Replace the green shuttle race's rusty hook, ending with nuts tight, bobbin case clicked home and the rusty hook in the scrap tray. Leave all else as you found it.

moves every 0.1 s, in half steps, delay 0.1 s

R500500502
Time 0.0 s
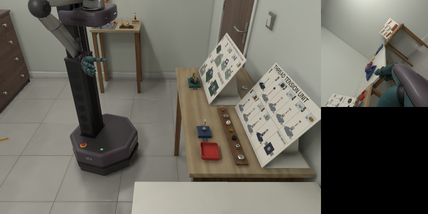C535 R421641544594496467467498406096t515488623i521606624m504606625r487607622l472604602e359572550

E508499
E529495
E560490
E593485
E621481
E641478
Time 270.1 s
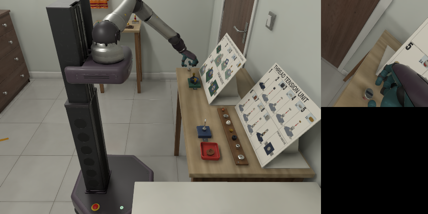C535 R550684626500600500600500504019t517523607i517571608m507543574r490540566l478539560e464575589

R503520504
R500522502
R498518500
R498516498
hold
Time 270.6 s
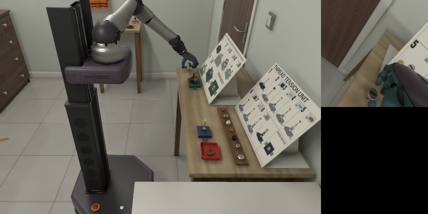C535 R551688627500600500600500504019t517523607i517571608m507543574r490540566l478539560e465578590

hold
hold
Rt500505500i500495500
hold
Ri500495500
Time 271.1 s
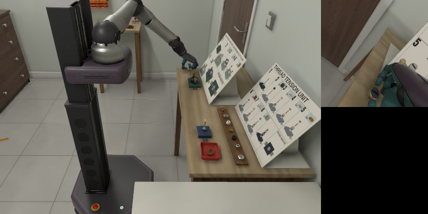C535 R551689627500600500600500504014t517526607i517568608m507543574r490540566l478539560e465580590

Ri500495500
Rt500501500i500495500
Rt501501500i501495500
Rt500498500i500499500
Rt500502498i500497498m500500499r500500499l501500499
Rt500506497i501495497m500500497r500500497l501500497
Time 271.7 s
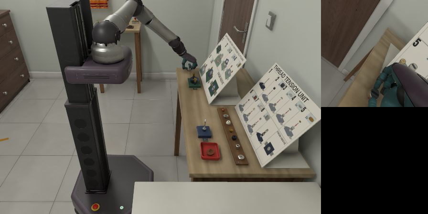C535 R551689627500600500600500504011t517527606i518563608m507543574r490540566l478539559e465580590

Rt500509496i501493496
Rt500505498i501495497m500500497r500500497
Rt500507498i501492497m500500497r500500497l501500498
Rt501507497i502491496m500500497l501501498
R500500498m500500497r500500497l501501498
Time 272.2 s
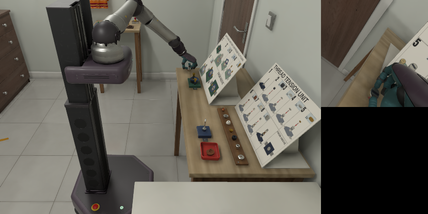C535 R551689627500600500600500504009t517530606i518563608m507543570r490540562l479539556e465579590

Rm500500497r500501497l500500498
hold
Rt500507497i501490496m500500497r500501497l500500498
R498498498
R498492498
